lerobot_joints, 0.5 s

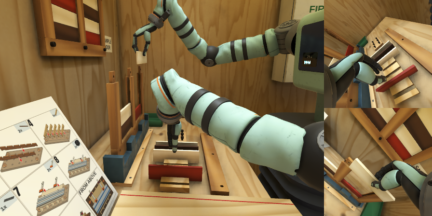R joints 68 37 -15 85 84 -128 73, 602 -219 372, 1 0 -100, 100 2 1, 4, tips 12 33 105, 18 50 105, 5 49 105. L joints 44 28 -35 90 98 -91 -10, 466 56 109, -3 0 -100, -12 99 0, 16, tips 13 -25 105, 17 -53 106, 3 -53 105. Torso joints 316. Base. Camera 451 593 353, 9 -97 -24, -100 -9 -1
{"right_j1.pos": 68.0, "right_j2.pos": 36.9, "right_j3.pos": -15.5, "right_j4.pos": 85.4, "right_j5.pos": 84.3, "right_j6.pos": -127.9, "right_j7.pos": 72.9, "right_grip.pos": 5, "right_thumb_x.pos": 12.5, "right_thumb_y.pos": 32.8, "right_thumb_z.pos": 104.6, "right_index_x.pos": 17.6, "right_index_y.pos": 49.5, "right_index_z.pos": 105.3, "right_middle_x.pos": 4.8, "right_middle_y.pos": 48.8, "right_middle_z.pos": 105.0, "left_j1.pos": 44.1, "left_j2.pos": 28.5, "left_j3.pos": -35.1, "left_j4.pos": 90.1, "left_j5.pos": 98.0, "left_j6.pos": -91.3, "left_j7.pos": -9.8, "left_grip.pos": 19, "left_thumb_x.pos": 12.6, "left_thumb_y.pos": -25.0, "left_thumb_z.pos": 105.0, "left_index_x.pos": 17.4, "left_index_y.pos": -53.4, "left_index_z.pos": 105.8, "left_middle_x.pos": 3.5, "left_middle_y.pos": -53.2, "left_middle_z.pos": 105.4, "t1.pos": 316.3, "forward.pos": 0.0, "left.pos": 0.0, "turn_left.pos": 0.0}

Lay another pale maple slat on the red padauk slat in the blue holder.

{"right_j1.pos": 69.9, "right_j2.pos": 36.0, "right_j3.pos": -15.9, "right_j4.pos": 81.1, "right_j5.pos": 81.9, "right_j6.pos": -125.8, "right_j7.pos": 70.9, "right_grip.pos": 0, "right_thumb_x.pos": 12.0, "right_thumb_y.pos": 42.3, "right_thumb_z.pos": 101.4, "right_index_x.pos": 17.4, "right_index_y.pos": 45.9, "right_index_z.pos": 104.2, "right_middle_x.pos": 4.7, "right_middle_y.pos": 43.7, "right_middle_z.pos": 102.8, "left_j1.pos": 42.4, "left_j2.pos": 27.9, "left_j3.pos": -35.2, "left_j4.pos": 87.7, "left_j5.pos": 99.5, "left_j6.pos": -91.6, "left_j7.pos": -20.2, "left_grip.pos": 20, "left_thumb_x.pos": 12.7, "left_thumb_y.pos": -24.8, "left_thumb_z.pos": 105.0, "left_index_x.pos": 17.6, "left_index_y.pos": -53.8, "left_index_z.pos": 105.8, "left_middle_x.pos": 3.5, "left_middle_y.pos": -53.2, "left_middle_z.pos": 105.4, "t1.pos": 316.2, "forward.pos": 0.1, "left.pos": 0.0, "turn_left.pos": 0.0}
